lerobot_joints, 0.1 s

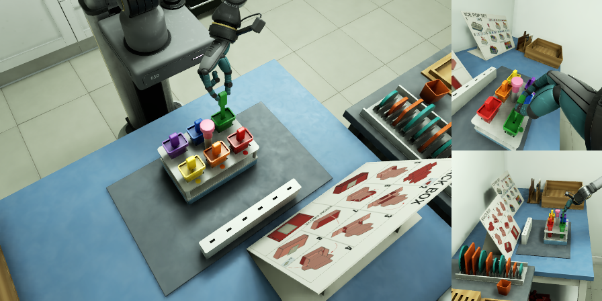R joints 0 0 21 121 -55 60 151, 464 9 220, 51 0 -86, 0 -100 0, 8, tips 14 24 104, 13 52 105, 6 38 53. Torso joints 546. Base. Camera 858 -258 785, -40 29 -87, 56 83 2
{"j1.pos": 0.4, "j2.pos": 0.3, "j3.pos": 21.5, "j4.pos": 121.0, "j5.pos": -54.8, "j6.pos": 60.2, "j7.pos": 151.3, "grip.pos": 10, "thumb_x.pos": 13.8, "thumb_y.pos": 24.4, "thumb_z.pos": 104.1, "index_x.pos": 13.5, "index_y.pos": 52.3, "index_z.pos": 105.4, "middle_x.pos": 5.8, "middle_y.pos": 37.8, "middle_z.pos": 53.0, "t1.pos": 545.6, "forward.pos": 0.0, "left.pos": 0.0, "turn_left.pos": 0.0}

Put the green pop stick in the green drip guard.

{"j1.pos": 0.2, "j2.pos": 1.3, "j3.pos": 21.7, "j4.pos": 121.3, "j5.pos": -56.0, "j6.pos": 60.3, "j7.pos": 152.8, "grip.pos": 0, "thumb_x.pos": 14.9, "thumb_y.pos": 32.9, "thumb_z.pos": 102.0, "index_x.pos": 14.8, "index_y.pos": 42.5, "index_z.pos": 102.4, "middle_x.pos": 5.8, "middle_y.pos": 37.9, "middle_z.pos": 52.9, "t1.pos": 545.6, "forward.pos": 0.0, "left.pos": 0.0, "turn_left.pos": 0.0}
